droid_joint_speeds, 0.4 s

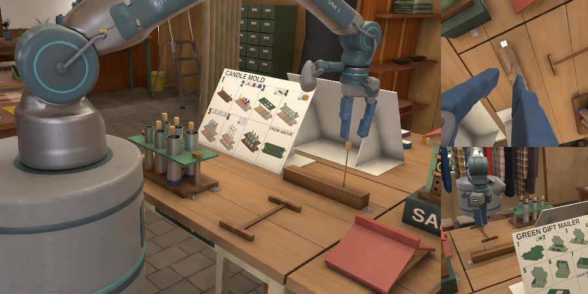R joints -9 57 64 0 60 -65, 729 111 193, 0 0 -100, -96 27 0, 30. Torso joints 283. Base. Camera 60 -791 522, 31 89 -33, 95 -32 3

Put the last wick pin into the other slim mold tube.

[0.00, 0.02, 0.04, 0.00, -0.06, 0.00, 0.67, 0.000, 0.000, 0.000, 0.000]
